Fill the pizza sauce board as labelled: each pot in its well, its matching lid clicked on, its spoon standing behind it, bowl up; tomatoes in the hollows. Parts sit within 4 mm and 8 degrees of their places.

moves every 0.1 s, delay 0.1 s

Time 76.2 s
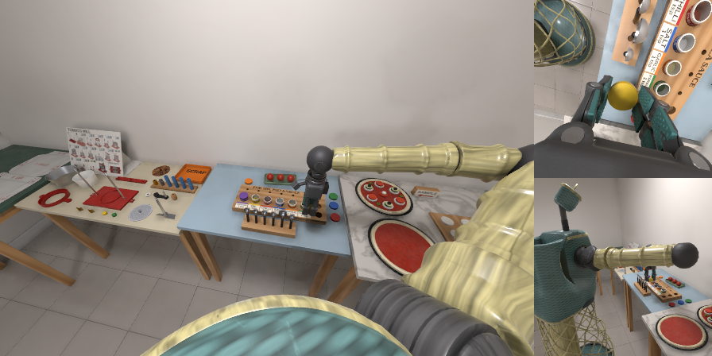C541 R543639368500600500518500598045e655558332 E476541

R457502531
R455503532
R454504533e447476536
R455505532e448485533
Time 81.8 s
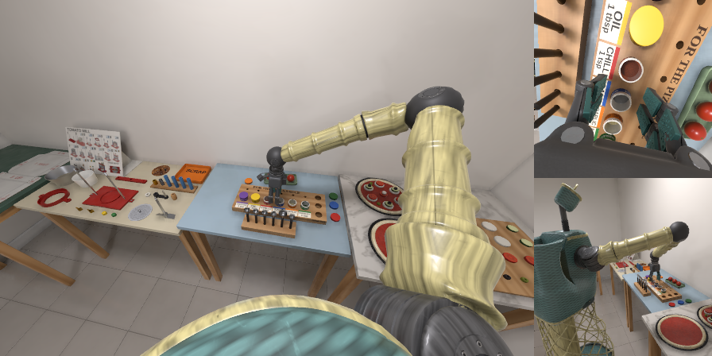C541 R515661402500600501518499598062e613543366 E476541

R551500488e548513469
R551501488e548516466
R550500488e547520463
R550500489e548525459
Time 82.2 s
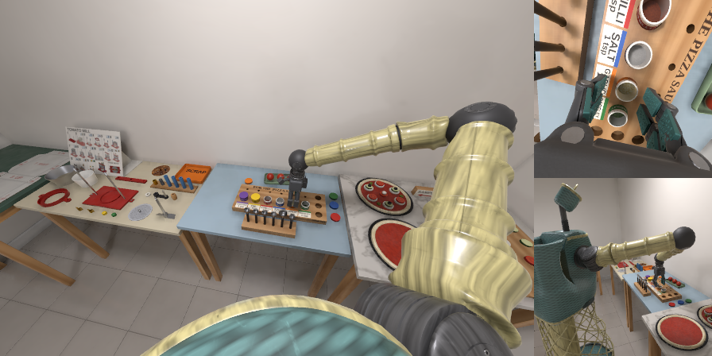C541 R537662397499600501518499598062e635549352 E476541

R550501489e547531456
R549501489e542536455
R547500489
R545502489
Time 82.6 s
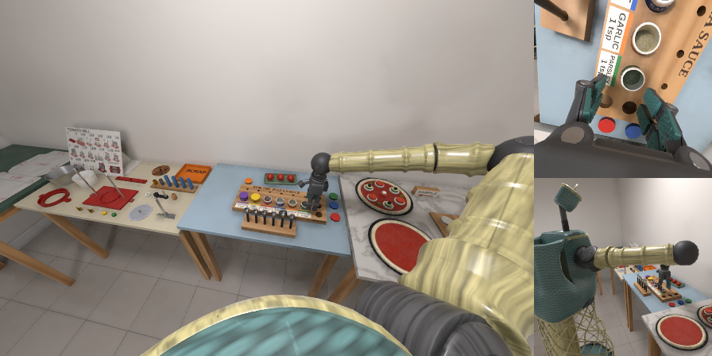C541 R558662393499600501518499598062e655562333 E476541

R545504490e530554450
R545509490e523549452
R543516490e517540456
R533520493e510528469
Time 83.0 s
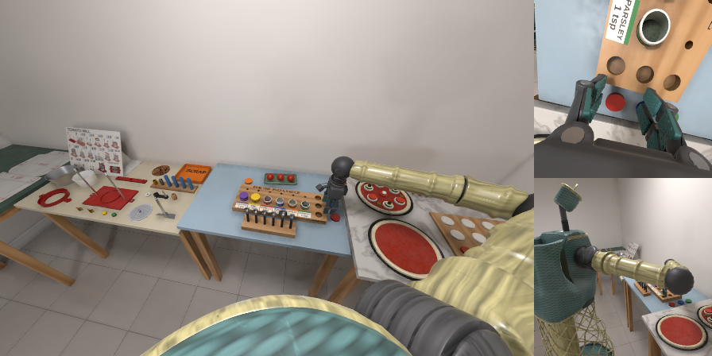C541 R577664388499600501518500598062e669585311 E476541

R518520497
R507515499
hold
hold
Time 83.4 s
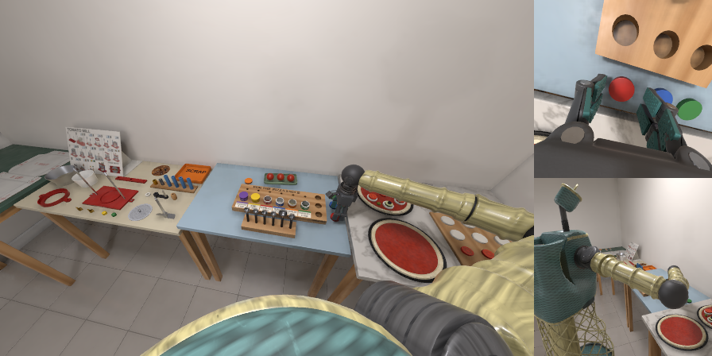C541 R587672386499600500518500598062e671593302 E476541

hold
hold
hold
R499500501
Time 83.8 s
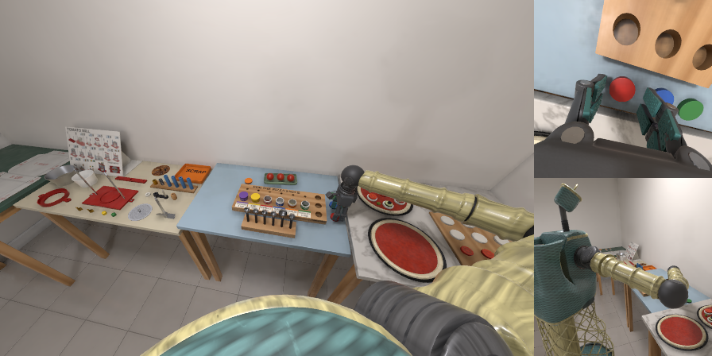C541 R587672386500600501518499598062e672593302 E476541

hold
R499499500
hold
hold
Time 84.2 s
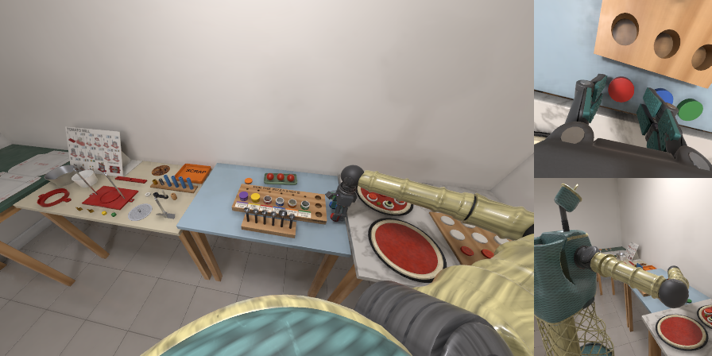C541 R587672386500600501518500598062e671592303 E476541

R499505498499500500500
R499511498
R499514499
R499513499
